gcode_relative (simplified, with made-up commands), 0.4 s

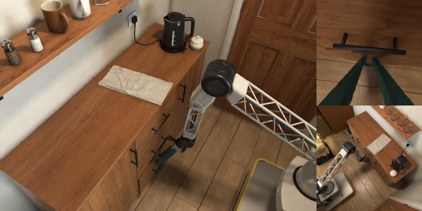R 918 141 172, 39 6 -92, 0 -100 -7, 31. Camera 513 942 1822, 31 -57 -76, -86 -51 3

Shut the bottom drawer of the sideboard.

G91 G1 X8.4 Y-0.6 Z0.0 A0.0 B0.0 C0.0 S30.5
